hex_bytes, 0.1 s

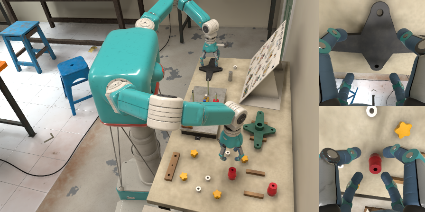R 164 886 695, -1 100 0, 63 1 -78, 48, tips 0 -30 123, 30 0 123, 0 31 123, -30 0 123. L 184 927 1418, -1 100 0, 51 1 -86, 95, tips 0 54 123, 54 0 123, 0 -54 123, -54 0 123. Base. Camera 983, -8 66 75, 99 13 0

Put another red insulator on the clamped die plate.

7998798347F88017CDA048008008008008008008008008008008008008008008008008008003EB800800800800800800800800800800800800800800800
